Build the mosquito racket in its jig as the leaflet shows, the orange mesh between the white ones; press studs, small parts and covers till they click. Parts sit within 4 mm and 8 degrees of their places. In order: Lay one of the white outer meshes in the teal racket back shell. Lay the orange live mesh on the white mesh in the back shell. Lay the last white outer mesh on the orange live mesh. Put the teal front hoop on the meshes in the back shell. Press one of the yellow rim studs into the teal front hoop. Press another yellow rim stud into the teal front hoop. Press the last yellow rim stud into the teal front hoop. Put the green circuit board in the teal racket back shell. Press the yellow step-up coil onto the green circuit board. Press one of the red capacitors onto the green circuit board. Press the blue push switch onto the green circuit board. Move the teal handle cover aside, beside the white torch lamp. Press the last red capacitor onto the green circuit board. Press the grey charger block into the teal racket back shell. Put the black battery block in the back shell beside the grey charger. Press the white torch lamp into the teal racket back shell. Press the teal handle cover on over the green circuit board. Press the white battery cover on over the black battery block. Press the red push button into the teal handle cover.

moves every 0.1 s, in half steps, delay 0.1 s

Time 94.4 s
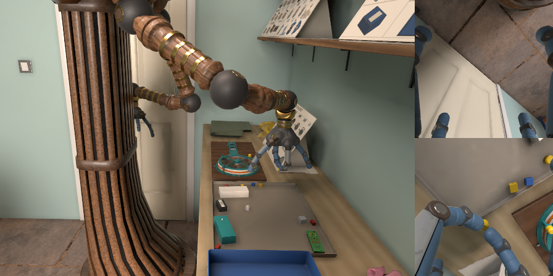C518 R576625556501600500484501599008t500486663i626500671m500514663r373500671e515531474 L390647728500600500499500400195t500610679i610500679m500390679r390500679e479584678

R431500575e507522527
R433498573e509522531
R431500575e510524535
R431500575e510524537
R429500574e511524542
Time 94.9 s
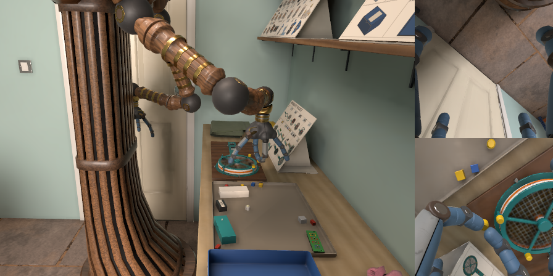C518 R558625577500600500484501599008t500486663i626500671m500514663r373500671e517537481 L390647728500600500499500400195t500610679i610500679m500390679r390500679e479584678

R431500575e511524546
R431500573e510526550
R431498573e510526551
R431498573e510526555
R431500575502500500500e509526559
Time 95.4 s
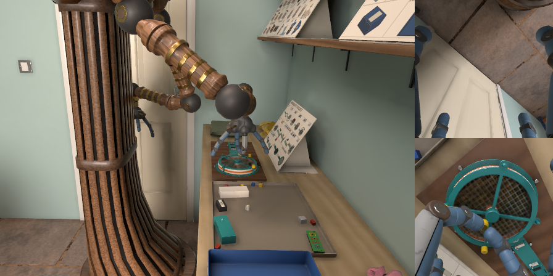C518 R539625598500600499484501599008t500486663i626500671m500514663r373500671e520544494 L390647728500600500499500400195t500610679i610500679m500390679r390500679e480584678

R433502573
R438508565
R445516556
R464526534
R485530512
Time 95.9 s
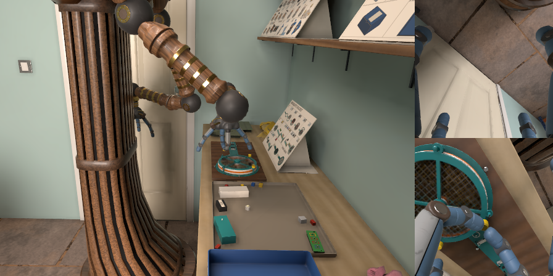C518 R523628616500600500484500599008t500486663i626500671m500514663r373500671e521552511 L390647729500600500499500400195t500610679i610500679m500390679r390500679e480584678

R494518501
R498504498
hold
hold
R498504498
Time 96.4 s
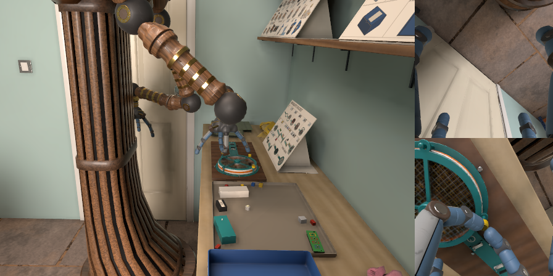C518 R522631616500600500484500599008t500486663i626500671m500514663r373500671e520554513 L390647729500600500499500400195t500610679i610500679m500390679r390500679e480584678

R496508498
R496508496
R498508496
R498510498
R498512500
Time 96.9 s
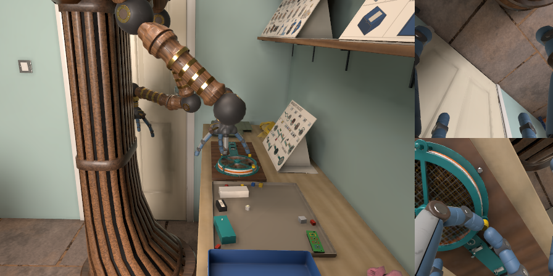C518 R522634616500600500484500599008t500486663i626500671m500514663r373500671e519554512 L390647729500600500499500400195t500610679i610500679m500390679r390500679e480584678

R498510500
R498508498
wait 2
Rt500502499m501497499r501500501
Rt500501500m500499500r501500500
Rt500499500m500501500r500500499
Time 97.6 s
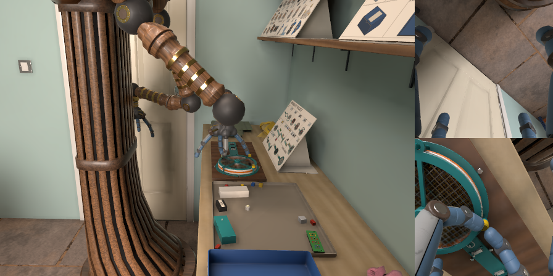C518 R522635616500600500484500599008t500486662i626500671m500514662r373500671e519555512 L390647729500600500499500400195t500610679i610500679m500390679r390500679e480584678

Rt500498500r499500500
Rt500497500m500503500
Rt500497501m500504501
Rt500497500r501500500
Rt500498500i501500499r500500499
R498496500i510500494r491500494
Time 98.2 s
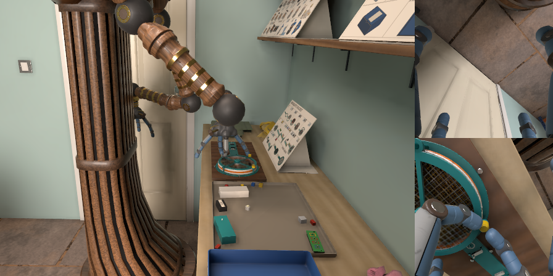C518 R522636616500600500484500599015t500483662i626500671m500518662r372500671e519555512 L390647729500600500499500400195t500610679i610500679m500390679r390500679e480584678

R498482498i515500490r487500491
R499466488i515500490r486500490
R503464458i510500492r490500492
R506470426500498500500t500502500i507500494m500497500r492500494
R507482404500496500500t500504501m500495500e490468412
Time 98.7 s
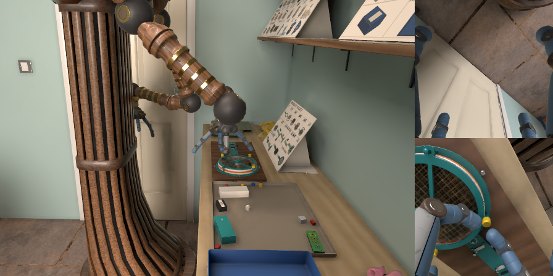C518 R522631613500600500484500599017t500482662i642500661m500519663r358500661e519553508 L390648729500600500499500400195t500610679i610500679m500390679r390500679e480584678

R508494394
R510498390498496502500t500502500m500499500
R510500392498496502500t500502499i499500501m500496498r502500501
R508500392t500502500i501500500m500498500r501500500
R508500394500496502500t500502499i499500501m500497498r501500500
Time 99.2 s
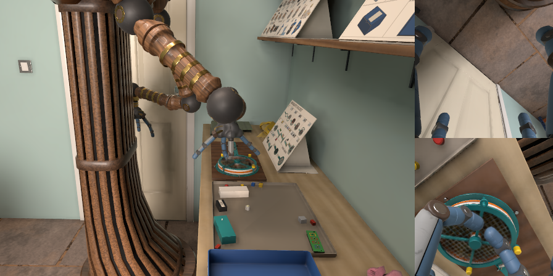C518 R525628585500600500480500598009t500486663i646500657m500514663r354500658e512544482 L390647728500600500499500400195t500610679i610500679m500390679r390500679e479585678

R510498392t500504497i494500505m500494496r505500504
R510498392498496500500t500501500i500500501m500500501r499500499
R510500392498496500500r498500499
R510500394
R509506400500498502500t500499501
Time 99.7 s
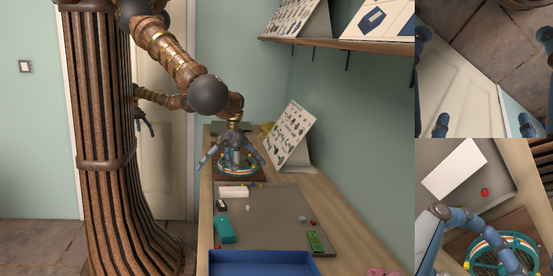C518 R528628555500600500476500597002t500489662i644500659m500511662r356500659e499532459 L390647728500600500499500400195t500610679i610500679m500390679r390500679e479585678

R508516412500496500500i501500499
R504526446
R501530478
R498520496
hold
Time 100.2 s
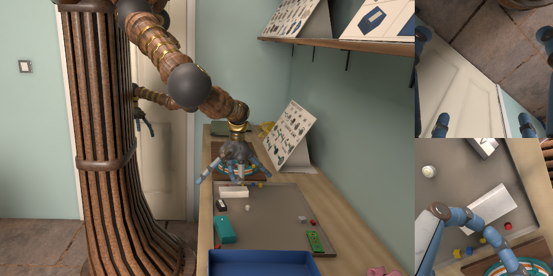C518 R530634537500600501474499597004t500488663i646500658m500512663r354500658e489525448 L390647728500600500499500400195t500610679i610500679m500390679r390500679e480584678

hold
R498498500
R498500500t500503500m500497500
R498512500t500505500m500495500
R496522502t500505500m500495500
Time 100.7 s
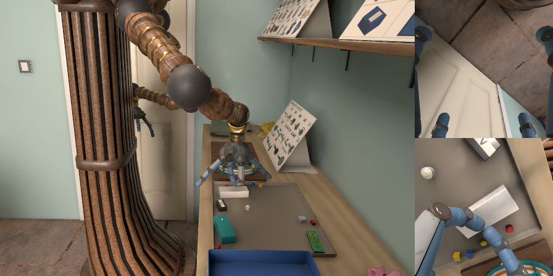C518 R530635536500600500474500597002t500489663i646500657m500511663r354500658e489526448 L390647728500600500499500400195t500610679i610500679m500390679r390500679e480584678

R496522502t500501500m500498499
R498516500t500501499i498500502m500498498r502500501
R498510500i496500503m500497498r502500502
R498508500i496500504r504500503
R496504498i497500503r503500503
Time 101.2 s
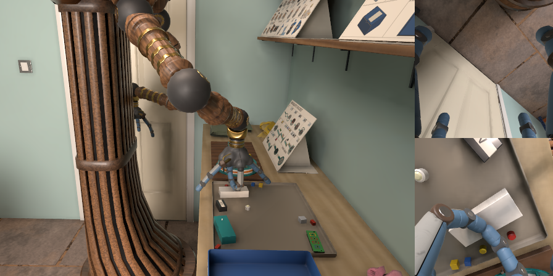C518 R530640537500600500474500597000t500492663i643500660m500508663r355500659e489528450 L390647728500600500499500400195t500610679i610500679m500390679r390500679e480584678

R493504493i498500502
R489504487i499500500r502500501
R488504481r500500499
R486504478i499500500r499500499
R485504476t500501500r499500500
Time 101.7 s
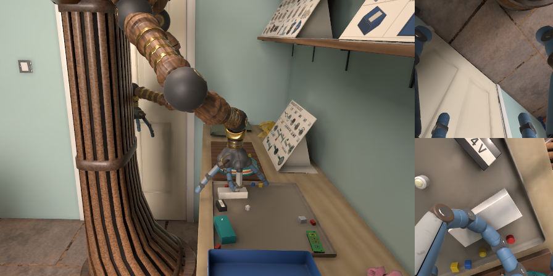C518 R528640534500600501474500597000t500492662i641500661m500508663r359500662e487528448 L390647728500600500499500400195t500610679i610500679m500390679r390500679e480584678

R485504476r501500501
R486504478
R486504478
R486502480
R489498487
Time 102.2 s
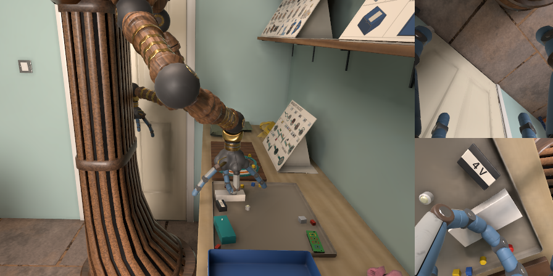C518 R525640528501600500474500597000t500492662i640500662m500508663r360500662e482525445 L390647728500600500499500400195t500610679i610500679m500390679r390500679e480584678

R495492493
R498476498m500498499
R498464502
R498474502
hold
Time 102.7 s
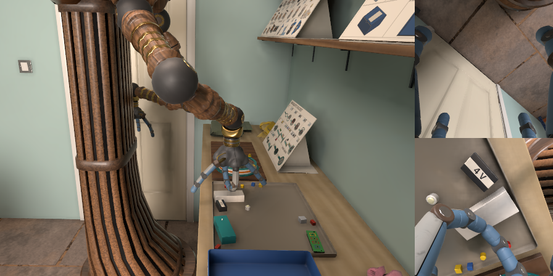C518 R524635527500600500474500597000t500492663i640500662m500508663r360500662e481522442 L390647728500600500499500400195t500610679i610500679m500390679r390500679e480584678

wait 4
R498498502
hold
R498500502
R498500502
hold
R498496502i501500500
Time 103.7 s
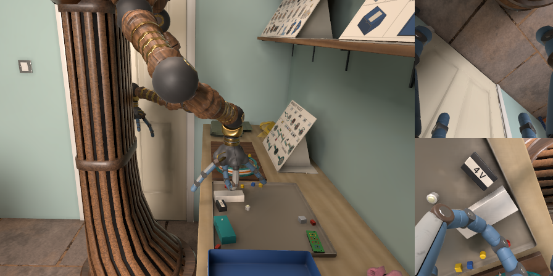C518 R525635527500600500474500597000t500492663i640500662m500508663r360500662e481521442 L390647728500600500499500400195t500610679i610500679m500390679r390500679e480584678

R498484502t500499499i502500499m500501499r498500499
R502472504500502500500t500493500i504500497m500507500r496500497
R510468519500508500500t500490500i504500496m500510500r495500496
R518470534500516500500i504500497m500509500
R523480543500524500500
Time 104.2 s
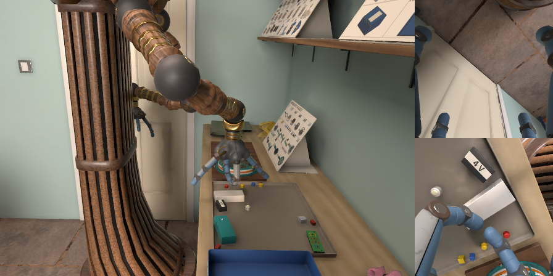C518 R526629530500600500479500598011t500484663i644500659m500515663r356500659e482520442 L390647728500600500499500400195t500610679i610500679m500390679r390500679e480584678

R525490545500530500500
R525498545500532500500
R525498545498532500500
R525500545498532500500
R525506545500532500500
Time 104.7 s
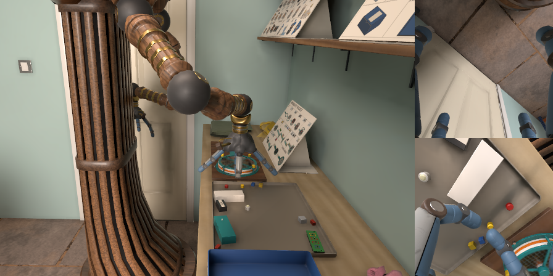C518 R533627542499600500508500600017t500481663i646500658m500518663r354500658e489530450 L390647728500600500499500400195t500610679i610500679m500390679r390500679e480584678

R523514543500530498500
R522520539500530498500
R515532530500532498500
R510542517500530498500
R503540508500518498500
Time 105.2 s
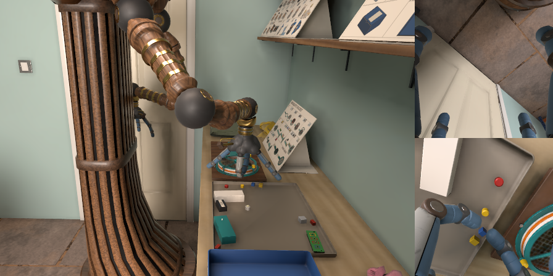C518 R540633552499600500538500593017t500481663i645500658m500519663r354500658e492542461 L390647728500600500499500400195t500610679i610500679m500390679r390500679e480584678

R500532502500508498500e497512510
R498518500
hold
hold
hold
R500496500500504502500t500505500m500495500
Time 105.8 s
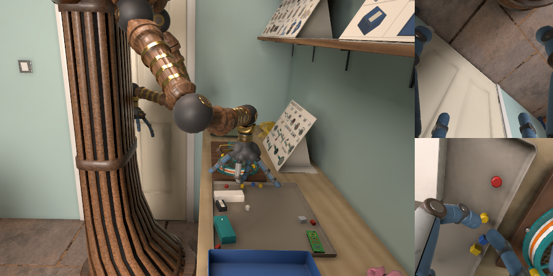C518 R540639553500600500543500590017t500481663i645500658m500519663r354500658e491546463 L390647728500600500499500400195t500610679i610500679m500390679r390500679e480584678

R500492502502510504500
R502492502504510504500t500505500m500495500
R504496502502508502500t500502499m500498499
R502498502500506502500t500504497i498500502m500495496r502500502
Rt500501499i500500499m500498499r500500499
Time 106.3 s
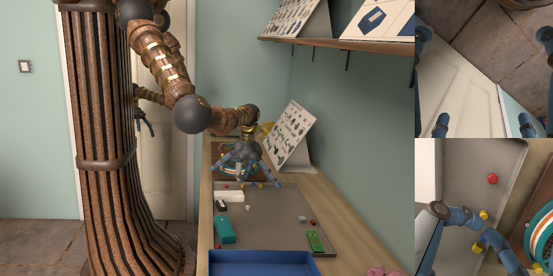C518 R541638553497600501549500587007t500487663i645500658m500514663r354500658e491547464 L390647728500600500499500400195t500610679i610500679m500390679r390500679e480584678

Rt500503499i499500501m500496498r502500501
Rt500503498i496500504m500494497r505500504
R498502500t500500501i502500498m500500502r496500497
R498512500t500503502i502500498m500498503
R500522500
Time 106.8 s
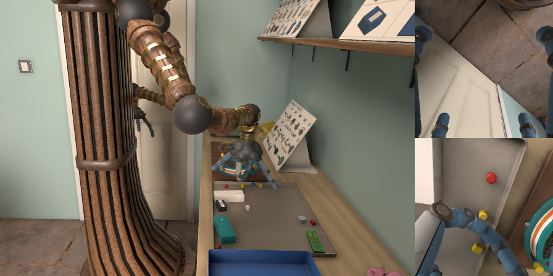C518 R541638553497600501550501586000t500490661i642500661m500508660r362500664e491548465 L390647728500600500499500400195t500610679i610500679m500390679r390500679e480584678

R498522500t500504501m500496501
R498516500t500501499i499500501m500498499r498500498
R498512498t500501499i497500503m500497498r499500499
R498508500t500502498i496500503r500500499
R494506497r499500499
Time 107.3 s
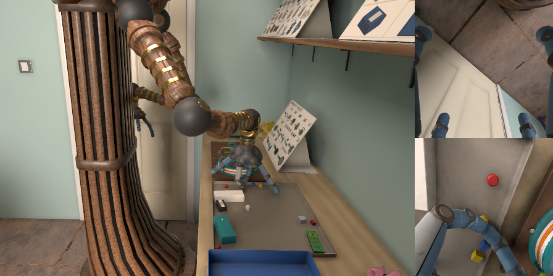C518 R541644553497600501550501586000t500492663i645500658m500508663r357500661e490550466 L390647728500600500499500400195t500610679i610500679m500390679r390500679e480584678

R490504497r499500499
R483504494i499500501
R475504491
R471504489
R471504491
